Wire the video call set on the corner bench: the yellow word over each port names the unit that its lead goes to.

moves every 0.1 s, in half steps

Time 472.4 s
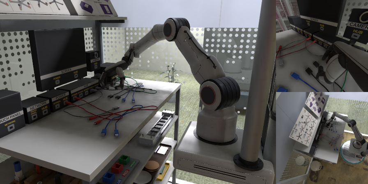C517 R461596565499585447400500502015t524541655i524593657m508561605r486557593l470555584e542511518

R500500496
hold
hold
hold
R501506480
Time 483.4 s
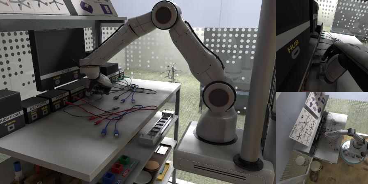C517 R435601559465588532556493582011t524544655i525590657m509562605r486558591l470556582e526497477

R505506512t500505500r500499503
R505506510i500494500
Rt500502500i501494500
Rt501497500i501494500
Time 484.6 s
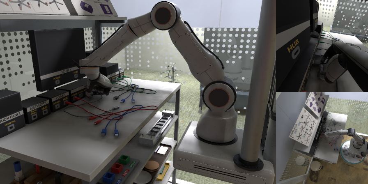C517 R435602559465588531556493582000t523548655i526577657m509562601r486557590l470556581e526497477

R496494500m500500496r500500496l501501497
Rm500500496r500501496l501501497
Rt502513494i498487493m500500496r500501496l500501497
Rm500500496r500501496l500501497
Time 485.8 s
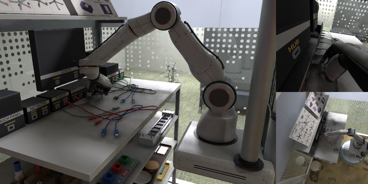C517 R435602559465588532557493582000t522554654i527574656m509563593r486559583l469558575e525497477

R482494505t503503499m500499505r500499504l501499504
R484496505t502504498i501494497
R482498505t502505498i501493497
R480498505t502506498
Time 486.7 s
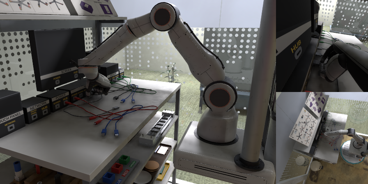C517 R434602559465588532557493582000t523554654i527575656m509562597r486558586l469557578e524498477

hold
R478496508t503509496i502489495m500501498l500501499
R490498503t503503498i501496497m500500502r500500501l501500501
R504498500t502493500i499509500m500498505r500499503l500499502
R508500497t502486502i498518500m499498507l501498507
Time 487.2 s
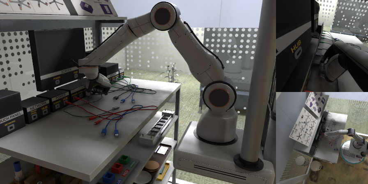C517 R434601559464588532556493582000t523553653i527576656m510562597r486559586l469557578e525497477

R510500497t501485503i497519501m499498506r500500503
R512498495t501487503i499510501m500500503r500500503l501498504
R518494493t500496499m500501503r500500503l500500502
R523484490t500501498m500502503r500500503
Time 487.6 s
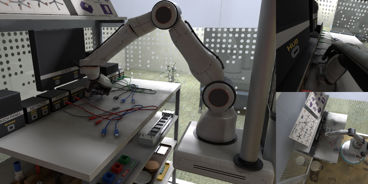C517 R436601558464588532556493583019t524537656i524594657m509560603r486558590l470555584e527496476

R529472488500498500500r500500503
R529470490498490496500r500499502
R524472494495480492500r500499502
R518482497493472488500
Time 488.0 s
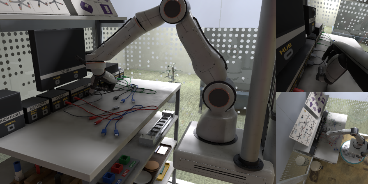C517 R442596556464589528549493587017t524540654i525594657m509562606r486557593l469556585e535491474

R514488497491466489500
R514490499493464488500
R514490499495464488500
R514492499495466488500
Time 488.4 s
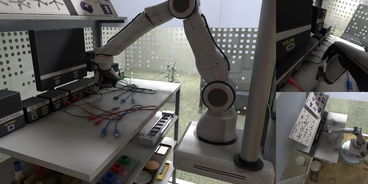C517 R444594555467593516528494596017t524540654i525594657m509562606r486557594l469556585e543487474

R514494499495464488500
R512494499497464488500
R514494499499464490500
R514494499499464492500
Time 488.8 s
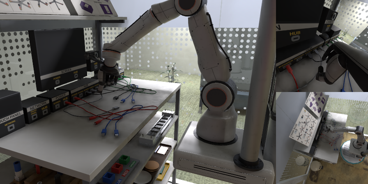C517 R447594554474596504497495600017t524540654i525594657m509562606r486557594l469556585e548485474

R514494499500464494500
R512496499500462494500
R514496499500462494500
R514496499500466496500
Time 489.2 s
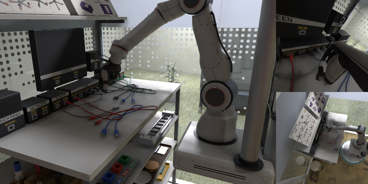C517 R450593553479598497469496595017t524540654i525594657m509562606r486557594l469556585e553484474

R512496499500468498500
R512498499498470500500
R512496499498474500500
R510496499498478502500
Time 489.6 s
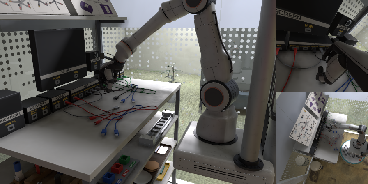C517 R452593553482598492448497586017t524540654i525594657m509562606r486557594l469556585e556483475

R510498499498478502500
R510500499498478500500
R510498497498478500500
R508498497498476502500
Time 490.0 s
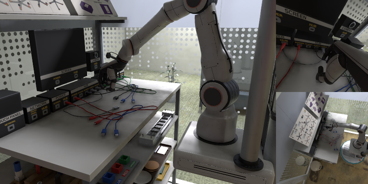C517 R454593552483598488435498576017t524540654i525594657m509562606r486557594l469556585e557483476

R510498497496474504500
R512498499494470504500
R514498497492466505500
R516498497492464505500
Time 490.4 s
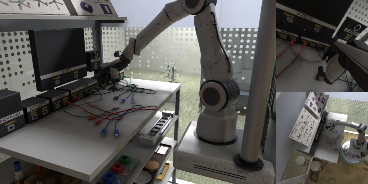C517 R456593552483597483422498563017t524540654i525594657m509562606r486557594l469556585e557484480

R516498497490464505500
R518498497488462505500
R520500497486462503500
R522500496486462503500
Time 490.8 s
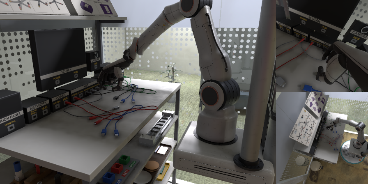C517 R459592551486595473408498539017t524540654i525594657m509562606r486557594l469556585e555487488

R526500494486462501500
R530500494484464501500
R541504491484466499500
R559512486484466499500
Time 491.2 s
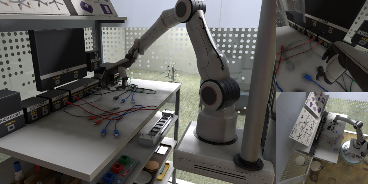C517 R466592549495592460400499510017t524540654i525594657m509562606r486557594l469556585e552492497

R567516483488474499500
R563518484492486497500
R547516487
R526510492
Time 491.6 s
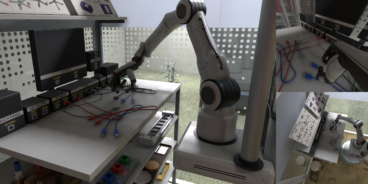C517 R478596546500589455400499498017t524540654i525594657m509562606r486557594l469556585e554493500

hold
hold
hold
R501508482t500504500i500496499
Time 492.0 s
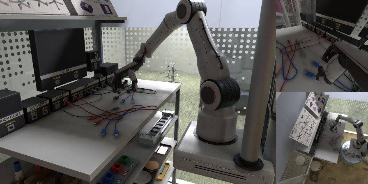C517 R479596546501589454400500498017t524540654i525594657m509562606r486557594l469556585e554493500

R502520466500498500500t500503499i500496498m500500499r500500499l501500499
R502532468t500501500i500498499m500500499r499500500l501500500
R503538480t500501500i500498500
R501534490t500506498i501493498m500500497r500500497l500500497
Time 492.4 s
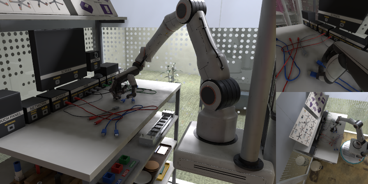C517 R479603540502589454400500497012t524542654i525591656m509562605r486557594l470556585e553492499

R502524494t500499500i500500501m500500501r501500500l500499500
R502514496t501505499i501495499m500500499r500500499l500500499
Rt500498502i500503501m500500502r500500502l500500502
R502510494r500501502
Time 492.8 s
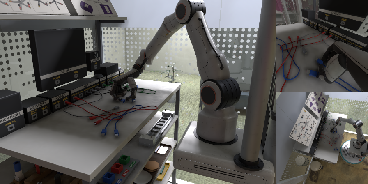C517 R479605540501589455400500497007t525546653i526587656m509561604r486557592l470555583e553493500

Rt499497502i499503501
Rt499500502i499499501
Rt499504501i500496501
hold
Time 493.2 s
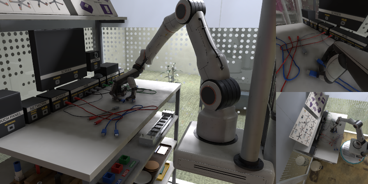C517 R479605540501589455400500497007t525546654i525588656m509561605r486557594l469555585e553493500

Ri500495500
Rt499503500i500495500
hold
Rt500503498i501496498m500500499r500500499l501500499
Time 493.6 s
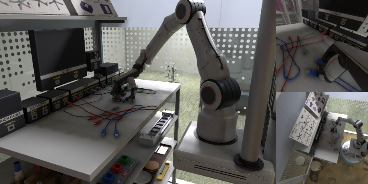C517 R479605540501589455400500497003t525548655i525583657m509561605r486557594l469555585e553493500

Rt501509496i502491496m500500496r500500496l501501496
R502508496t501515494i503486493m500500495
R502492496m500500495r500500496l501501496
R502474496m500500495r500500496l501501496
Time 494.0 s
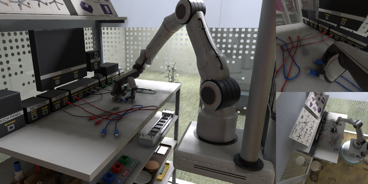C517 R479605540502589455400500497000t525550654i527581656m509561600r486557590l470556581e553493499

R500456498504512500500m500500496r499500496
R500446500512526499500t501509496i501492496m500500496r499501496l500501497
R496450496514534499500t500506498i500494498m500500496r500501496l500501497
R488458497516536499500t501508497i501492497m500500496r500501496l500501497
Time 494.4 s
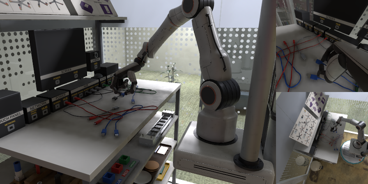C517 R478595540495592460401501513000t524550654i526582656m509562594r486558585l470558576e559486488

R480472499516534497500t501509496i501491495m500501496r500501496l500501497
R472480500516534497500t502511495i502489494l500501497
R468488500514536497500t502512494i502488493m500502498r499502498
R468494500514538495500t502514494i503486493m500502498r499502498
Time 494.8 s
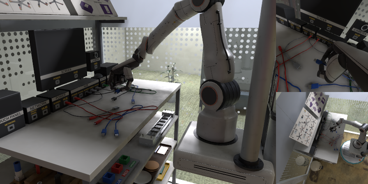C517 R473591541489595471407501536001t524550654i526581656m509563590r486559581l469559573e564482476

R470498500512538495500
R468498498512538495500r500502499
R472498500510534495500
R476498500508528497500
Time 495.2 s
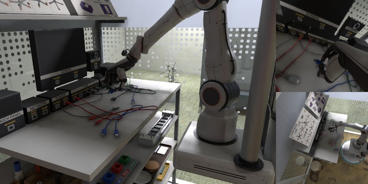C517 R466591541487597481420501560001t524550654i527581656m509564589r486561580l469559572e565480470

R478498500506526498500
R478498500504526498500
R478496500504524498500
R480498499502524500500
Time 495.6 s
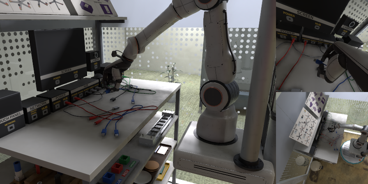C517 R461591542485598487436501577001t524550654i527581656m509564589r486561580l469559572e564480469

R480498499502524500500
R480500499500526500500
R478500500500528500500
R476500500500530502500
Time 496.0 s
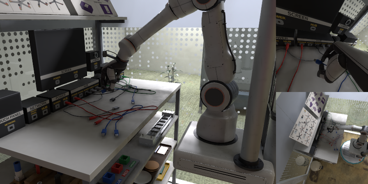C517 R457591542483598489449501586001t524550654i527581656m509564589r486561580l469559572e562481469

R472498500500534504500
R472498502498538506500
R470500502498538506500
R468498500499538508500
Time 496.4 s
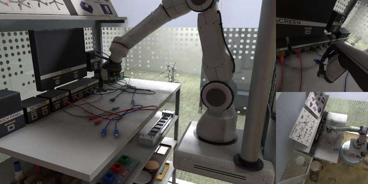C517 R449591543477597494476500597001t524550654i527581656m509564589r486561580l469559572e556482470

R468500498499538510500
R470500500501538512500
R468502500501538512500
R466506500501536514500
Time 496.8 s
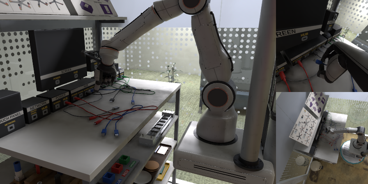C517 R442591543468595502505500600001t524550654i527581657m509564589r486561580l469559572e549484471

R466512502501536514500
R468520504503536514500
R468526504505534514500
R472534504505528512500
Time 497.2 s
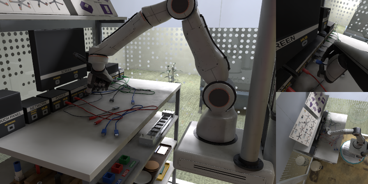C517 R434595545460591513531500595001t524550654i527581657m509564589r486561580l469559572e538489472

R478536506503518508500
R488524505500508504500
R498506502t502510496i501489494
Rt503509497i501491495
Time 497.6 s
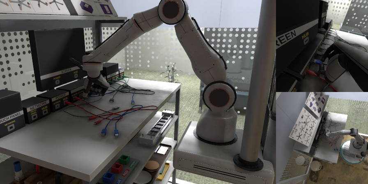C517 R430600546458589517539500592001t524550654i527581657m509564589r486561580l469559572e532492473

Rt502505498i500494497r500500499
hold
R498500502500498500500
R494502504498496498500
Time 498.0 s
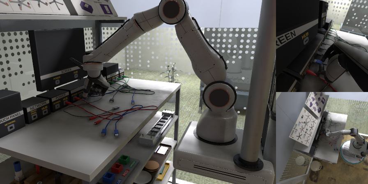C517 R430600546458589517538500592002t524550654i526582657m509564589r486561579l469559572e532492473

R490502505
R488500505498500498500
R490498505
hold
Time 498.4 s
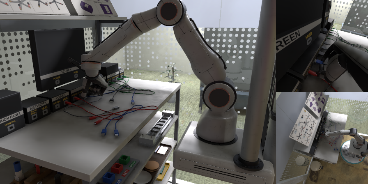C517 R428601547459590515537501593002t524549654i526581656m509564589r486561579l469559572e530494474

Rt502508497i502492496
Rt502510496i502490495
R498498500t502511495i502489494
Rt502513495i502488493
R498498500500500500500t503516493i503485491
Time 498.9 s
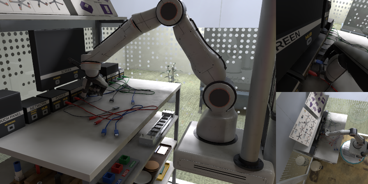C517 R428601547459590516538501593002t524550654i526581656m509564589r486561579l469559572e530494474

R498498500500502500500t503517493i503484491
R496498500500502500500
R494496500500502500500
R494496502500502500500
